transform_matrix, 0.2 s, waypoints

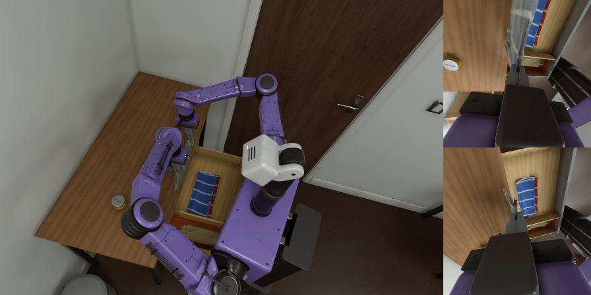R 448 -303 370, -17 -3 -98, -96 -21 17, 3. L 407 -116 370, -17 -3 -99, -96 -21 17, 5. Base. Camera 130 375 1365, 13 -56 -82, -90 -41 14
right matrix: 0.210 -0.963 -0.171 0.448 -0.978 -0.208 -0.029 -0.303 -0.008 0.173 -0.985 0.370; gripper: 0.003
left matrix: 0.208 -0.964 -0.166 0.407 -0.978 -0.206 -0.033 -0.116 -0.003 0.170 -0.986 0.370; gripper: 0.005
base: 0.000 0.000 0.000

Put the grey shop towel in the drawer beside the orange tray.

right matrix: 0.208 -0.963 -0.172 0.438 -0.978 -0.206 -0.030 -0.303 -0.006 0.174 -0.985 0.370; gripper: 0.000
left matrix: 0.208 -0.964 -0.167 0.398 -0.978 -0.206 -0.033 -0.117 -0.003 0.170 -0.985 0.370; gripper: 0.004
